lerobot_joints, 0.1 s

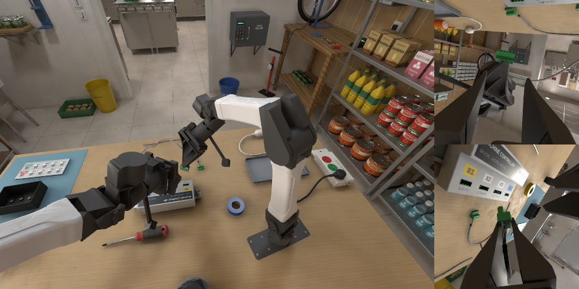R joints 15 12 101 51 38 -11, 347 -88 134, -4 81 -59, -54 48 69, 14. L joints 59 -13 131 -4 102 6, 297 -31 156, 64 -65 -41, 71 70 0, 50. Camera -84 -30 648, 66 -26 -70, -37 -93 0
{"right_j1.pos": 15.1, "right_j2.pos": 11.5, "right_j3.pos": 101.3, "right_j4.pos": 50.9, "right_j5.pos": 37.9, "right_j6.pos": -10.9, "right_grip.pos": 18, "left_j1.pos": 59.0, "left_j2.pos": -12.6, "left_j3.pos": 131.3, "left_j4.pos": -3.7, "left_j5.pos": 102.5, "left_j6.pos": 5.9, "left_grip.pos": 66}

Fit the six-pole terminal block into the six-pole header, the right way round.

{"right_j1.pos": 16.8, "right_j2.pos": 11.5, "right_j3.pos": 101.4, "right_j4.pos": 49.9, "right_j5.pos": 39.7, "right_j6.pos": -11.1, "right_grip.pos": 5, "left_j1.pos": 56.2, "left_j2.pos": -21.7, "left_j3.pos": 129.3, "left_j4.pos": 14.7, "left_j5.pos": 95.8, "left_j6.pos": 2.7, "left_grip.pos": 66}
